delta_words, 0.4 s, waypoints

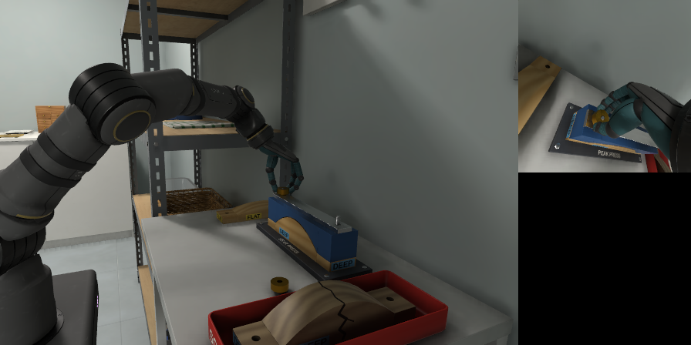R 57 193 764, 0 100 1, 100 0 3, 20, tips 8 22 104, 18 52 105, 3 57 106. Base. Camera 1118, 0 20 98, 100 -1 0

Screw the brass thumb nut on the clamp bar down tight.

R right 1 up 2 near 3 tipaway 0 open 2t500498500i500502500m500502500 B500500500
